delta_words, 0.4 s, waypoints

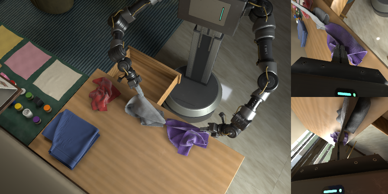R -64 1487 779, 44 70 -57, 10 59 80, 3. L 297 1571 582, -67 69 27, 70 71 -6, 3. Base. Camera 2482, -2 89 46, 100 3 0

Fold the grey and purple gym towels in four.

R left 6 up 35 away 2 tipaway 0 close 3 L left 13 up 66 near 17 tipaway 8 ccw 8 tipright 2 close 3 B500500500
